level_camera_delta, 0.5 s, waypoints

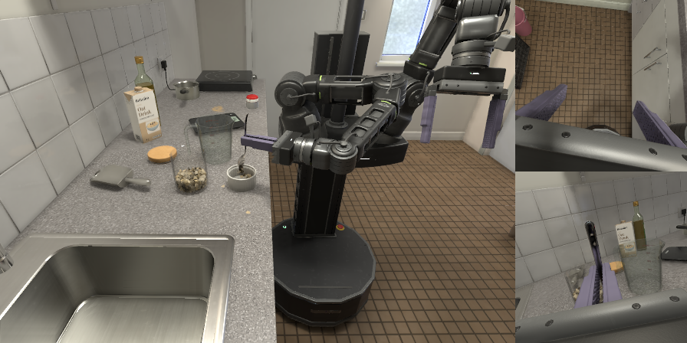R -29 351 724, -91 2 41, 41 0 91, 8. L 417 262 544, -8 91 -41, -98 0 18, 110. Camera 506, 0 53 85, 100 0 0

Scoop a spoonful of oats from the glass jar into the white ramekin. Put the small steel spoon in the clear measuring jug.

R502503498505500510492 L500500500
